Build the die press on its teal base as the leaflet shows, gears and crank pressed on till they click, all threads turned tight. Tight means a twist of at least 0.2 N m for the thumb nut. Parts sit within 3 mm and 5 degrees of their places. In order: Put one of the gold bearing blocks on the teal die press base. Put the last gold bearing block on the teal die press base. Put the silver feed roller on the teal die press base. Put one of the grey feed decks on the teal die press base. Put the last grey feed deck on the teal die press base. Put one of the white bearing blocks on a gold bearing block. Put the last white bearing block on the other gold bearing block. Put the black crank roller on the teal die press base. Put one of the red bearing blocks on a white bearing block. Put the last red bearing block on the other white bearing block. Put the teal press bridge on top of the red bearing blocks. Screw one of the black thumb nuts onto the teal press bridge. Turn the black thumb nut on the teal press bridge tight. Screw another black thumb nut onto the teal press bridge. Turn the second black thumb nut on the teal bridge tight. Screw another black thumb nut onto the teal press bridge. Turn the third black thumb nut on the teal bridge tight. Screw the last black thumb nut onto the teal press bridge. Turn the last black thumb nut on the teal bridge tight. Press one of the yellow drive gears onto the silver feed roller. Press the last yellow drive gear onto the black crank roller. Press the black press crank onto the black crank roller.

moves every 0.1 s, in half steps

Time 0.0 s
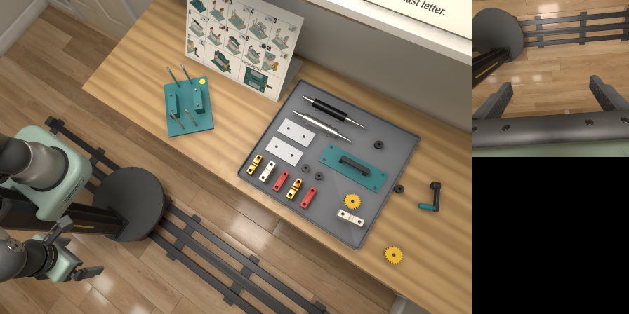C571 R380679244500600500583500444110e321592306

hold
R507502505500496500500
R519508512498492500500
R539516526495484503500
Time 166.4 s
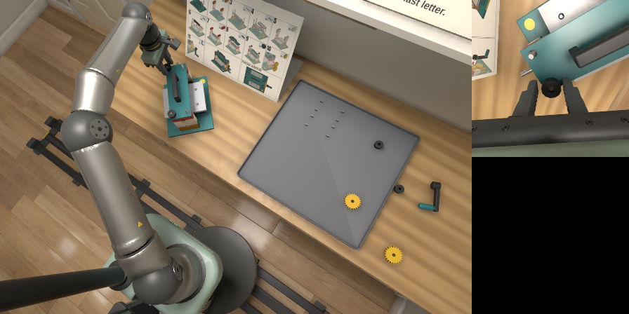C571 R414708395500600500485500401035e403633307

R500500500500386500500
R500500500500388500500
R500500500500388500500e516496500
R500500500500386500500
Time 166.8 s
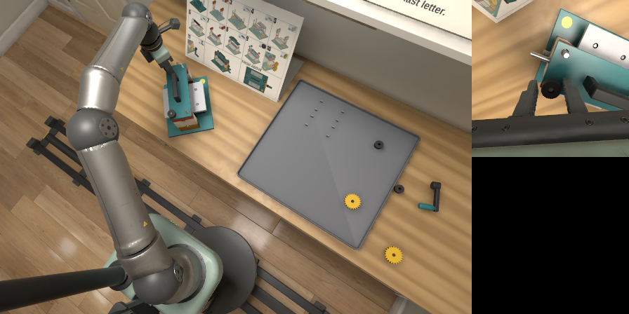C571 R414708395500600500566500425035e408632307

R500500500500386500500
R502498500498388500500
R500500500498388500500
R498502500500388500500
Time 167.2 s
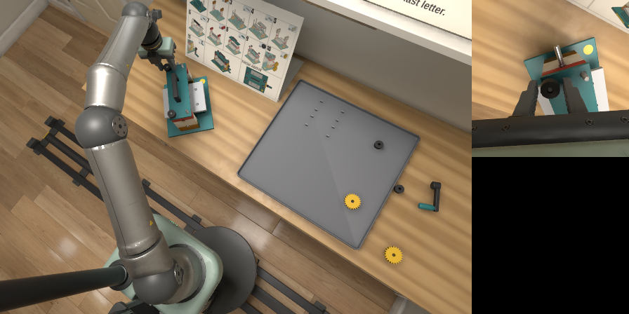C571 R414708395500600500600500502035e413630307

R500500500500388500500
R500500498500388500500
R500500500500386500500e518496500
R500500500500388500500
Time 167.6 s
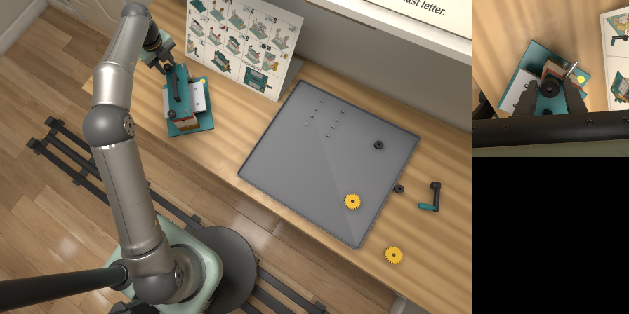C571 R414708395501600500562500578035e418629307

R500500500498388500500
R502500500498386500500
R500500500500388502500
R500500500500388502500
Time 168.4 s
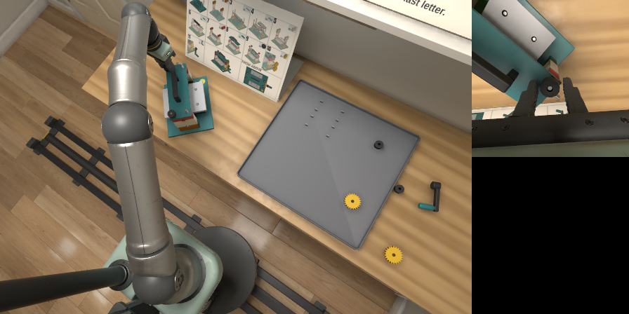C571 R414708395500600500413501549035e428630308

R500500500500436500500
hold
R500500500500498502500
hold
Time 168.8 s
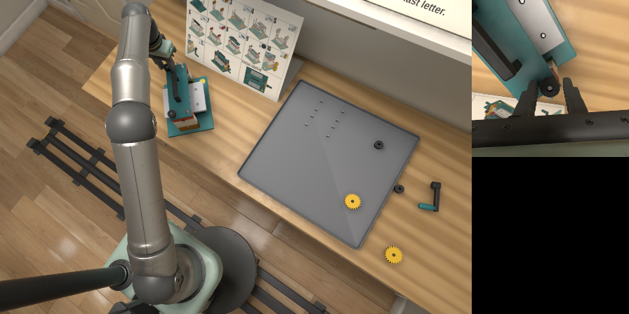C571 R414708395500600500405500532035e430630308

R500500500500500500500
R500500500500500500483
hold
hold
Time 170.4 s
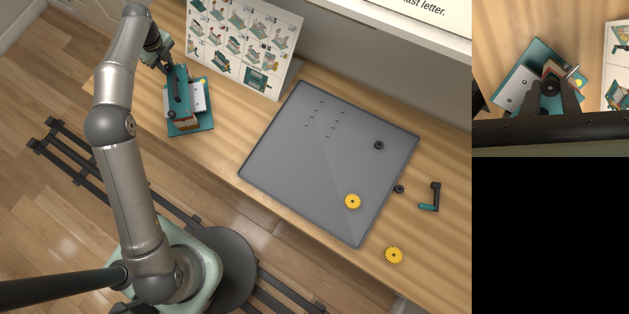C571 R414708395500600500568500573026e419629307

R498502502500614500500
R499502504500614500500
R501502504500612500500
R501502504500612500500
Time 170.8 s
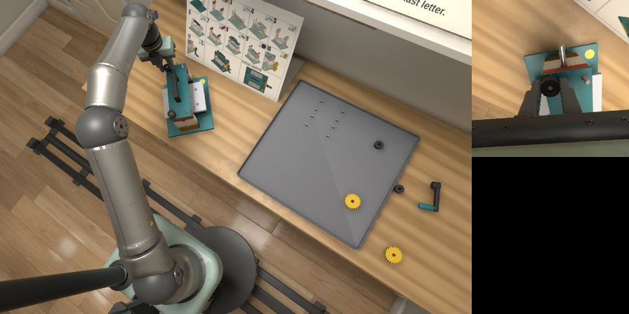C571 R414708395500600499600500495026e414630307

R501502504500614498500
R501502504502614498500
R501502504502614498500e469510499
R503502503500612498500
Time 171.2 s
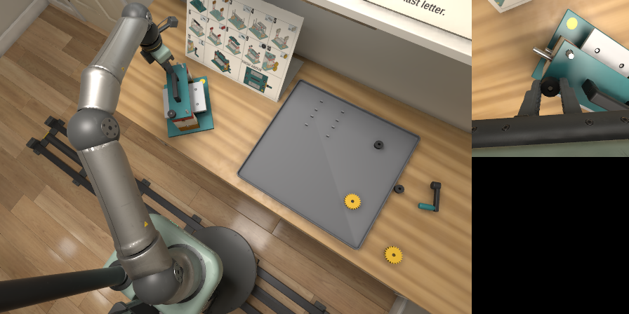C571 R414708395500600500560500420026e409631307

R503502503500612498500
R503502503500614498500
R503502503500614498500
R502502502500612498500
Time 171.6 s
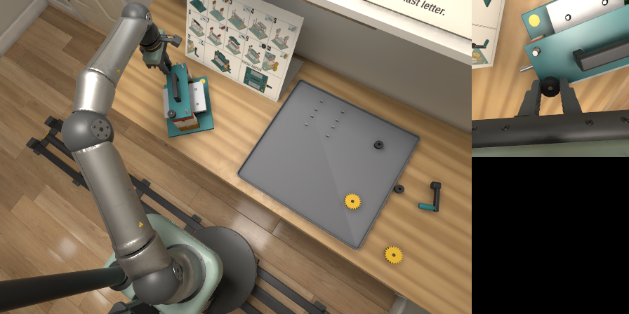C571 R414708395500600500477500403026e404633307

R502502502500612498500
R502502502500606498500
R502500502500566498500e482512502
R502500502500514498510
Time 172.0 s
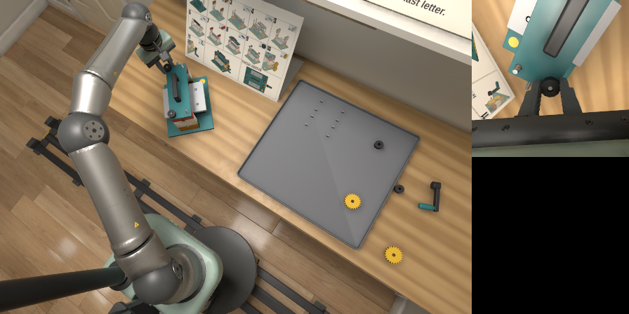C571 R414708395500600500426500433026e400636307

R502500502500454500500
R502500502500408500500
R500500500500390500500
R500500498500386500500
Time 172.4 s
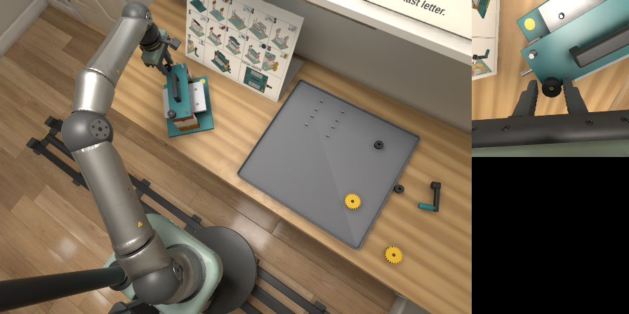C571 R414708395500600500485500401036e403634307

R502502498500386500500
R500500500500388500500
R500500500500388500500e516494500
R500500500500386500500
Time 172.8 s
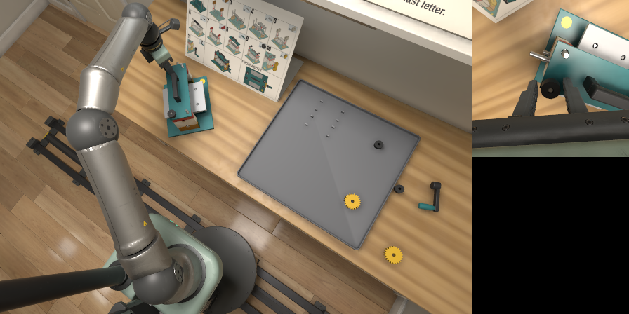C571 R414708395500600500566500425036e408632307

R500500500498386500500
R500500500498388500500
R500500500500388502500
R500500500500388502500
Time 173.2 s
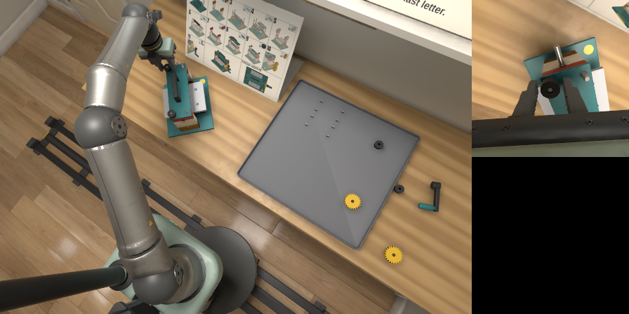C571 R414708395500600500600500502036e413630307

R500500500500388500500
R498500500500386500500
R500498500500386500500e517498502
R502500500500388500500
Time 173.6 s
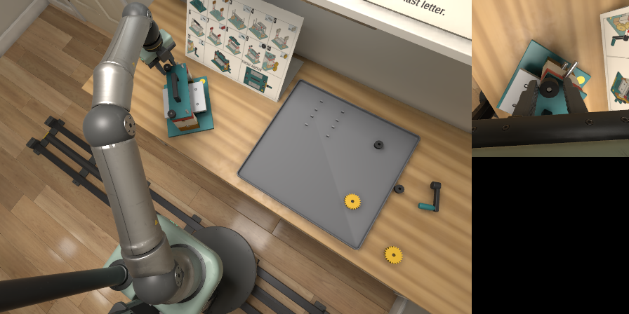C571 R414708395500600500562500578036e418629307

R498500500500388500500
R500500500500388500500
R500500500500388500500
R500500500500386500500
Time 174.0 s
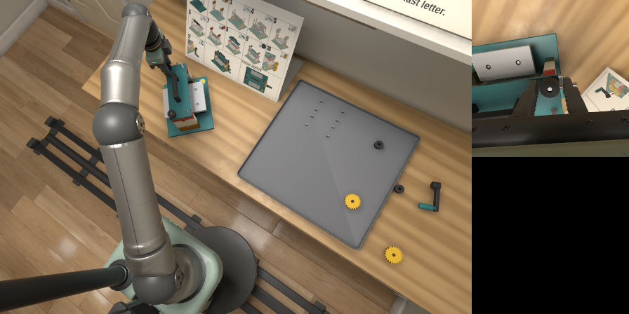C571 R414708395500600500481500598036e423629308

R500500500500386500500
R500500500500388500500
R500500500500388500500
R500500500498396500500e515504503
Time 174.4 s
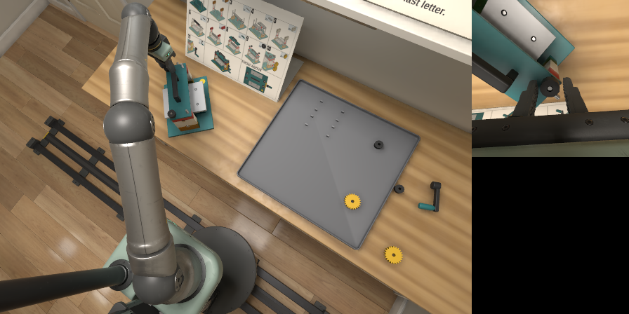C571 R414708395501600500413500549036e429630308

R500500500498436500500
R500502500500478500500
hold
hold
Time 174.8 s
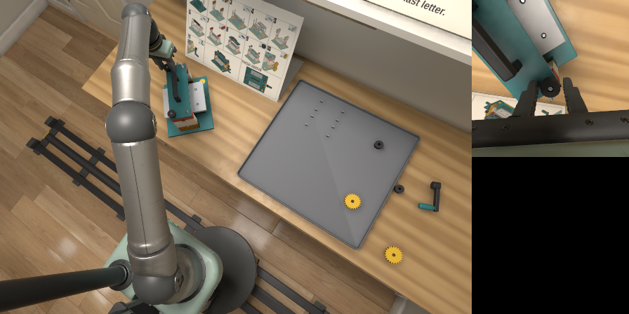C571 R414708395501600500405501531036e430630308

R500500500500500502483
hold
hold
hold
R500498500500510500500
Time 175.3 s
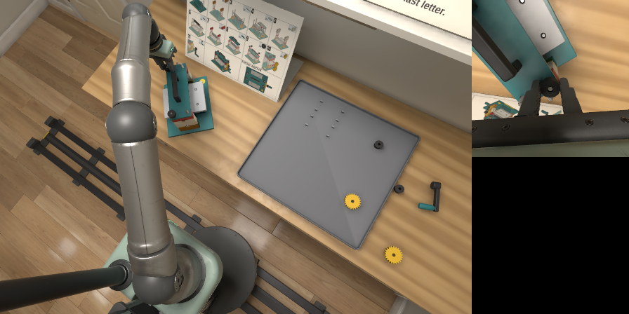C571 R414708395500600500405500531026e430630308

R500500500500550500490
R500500500500590500500
R500500500500610498500
R500500500500612498500
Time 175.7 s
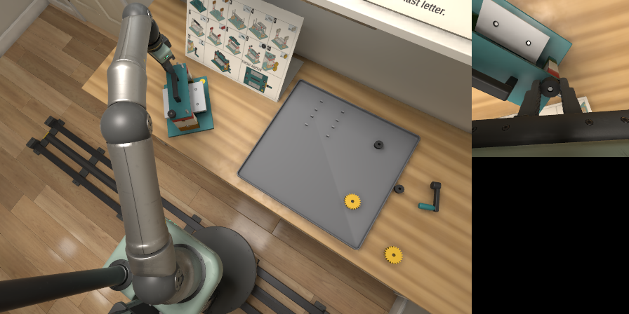C571 R414708395500600500439500579026e427629308

R500500500500612498500
R500500500500612498500
R498500502500612498500
R498500502500614500500
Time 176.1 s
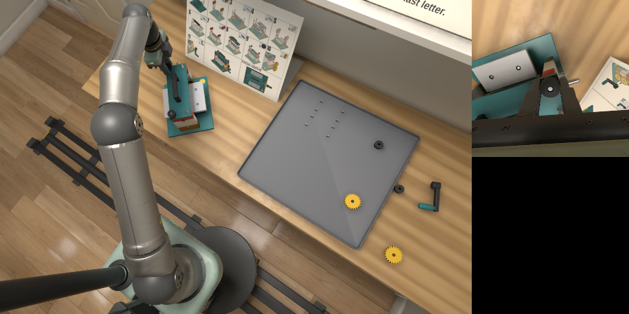C571 R414708395500600500520500598026e422629307

R498500502500614500500e471504498
R498500502500612500500
R498500502500612500500
R501500504500614500500
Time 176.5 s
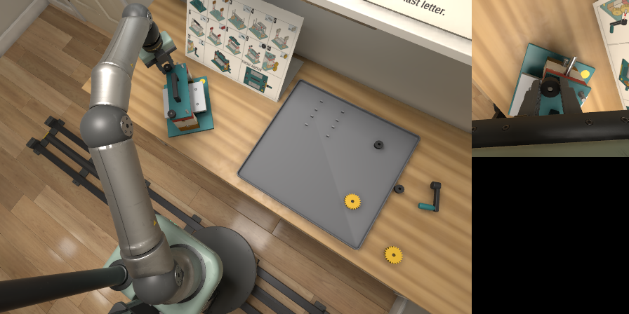C571 R414708395500600500588500547026e416629307

R501500504500614500500
R501500504500612500500
R501500504500612498500
R501500504500614498500
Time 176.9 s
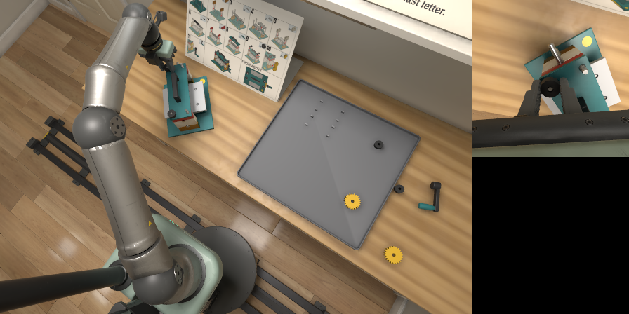C571 R414708395500600499593500463026e412631307

R501500504502614498500e469508499
R503500503502612498500
R503500503502612498500
R503500503500614498500
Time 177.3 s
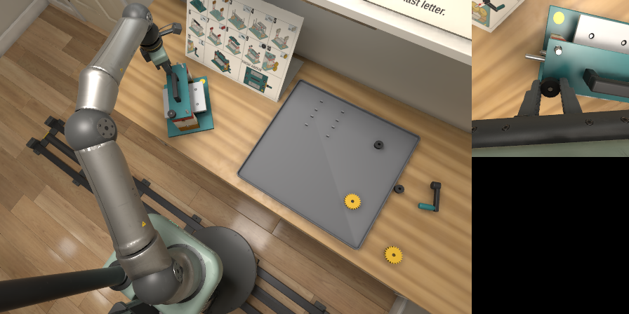C571 R414708395499600500531500405026e406632307

R503500503500614498500
R502500502500612498500
R502500502500612498500
R502500502500606498500e476516501
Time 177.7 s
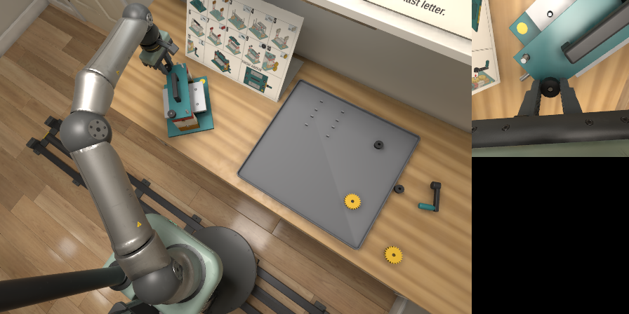C571 R414709395499600500447499415026e402634307

R502500502500566498500
R502500502500514498510
R502500502500454498509
R500500500500406500500
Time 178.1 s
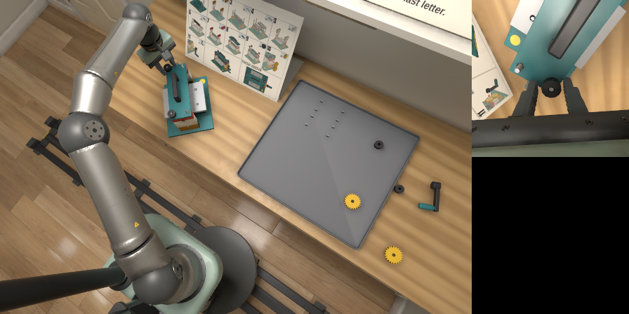C571 R414709395500600500436500423035e400635307

R500500498500388500500
R502500498500386500500
R500500500500386500500
R500500500498386500500e519494502
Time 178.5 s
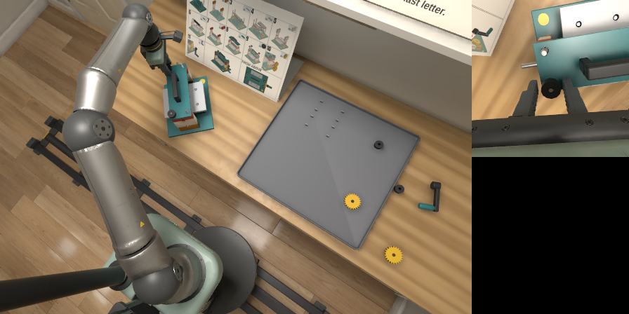C571 R414708395500600500518500402035e406632307

R500500500498388500500
R500500500500386500500
R500500500500386500500
R500500500500386500500
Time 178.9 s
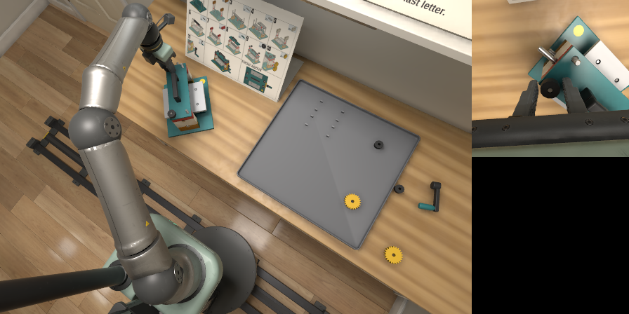C571 R414708395500600500587500451035e410631307

R500500500500386500500
R500498500498388500500e519500502
R500500500498388500500
R500502500500386502500
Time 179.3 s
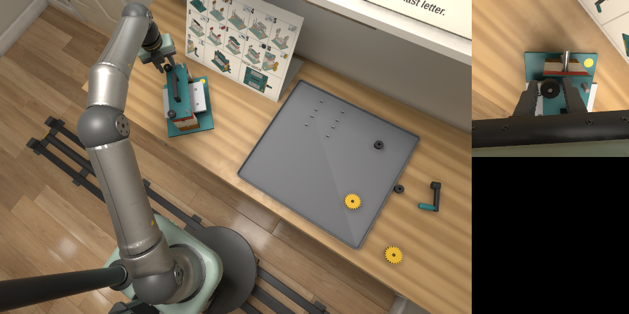C571 R414709395500600499593500536035e415630307

R500500500500386502500
R498500500500386500500
R500500500500386500500
R502498500500388500500
